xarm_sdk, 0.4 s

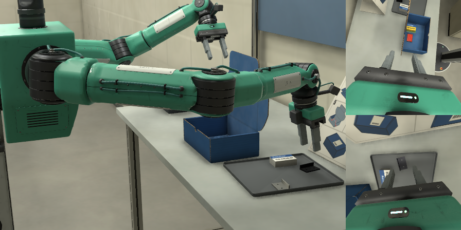R 786 -286 87, 17 2 -99, 7 -100 -1, 51. L 708 223 279, 2 -61 -79, -100 -1 -2, 50. Base. Camera -35 -1608 602, 28 92 -27, 95 -30 -3
right.set_servo_cartesian([786.0, -285.6, 87.4, -179.6, -9.9, 3.9])
right.set_gripper_position(396)
left.set_servo_cartesian([707.5, 223.0, 279.3, -178.9, -37.9, -90.0])
left.set_gripper_position(388)
base.move(0.0, 0.0, 0.0)

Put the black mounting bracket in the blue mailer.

right.set_servo_cartesian([787.0, -282.5, 77.5, -179.7, -10.3, 4.6])
left.set_servo_cartesian([706.3, 222.7, 280.1, -178.9, -37.9, -90.0])
base.move(0.2, -0.1, 0.0)
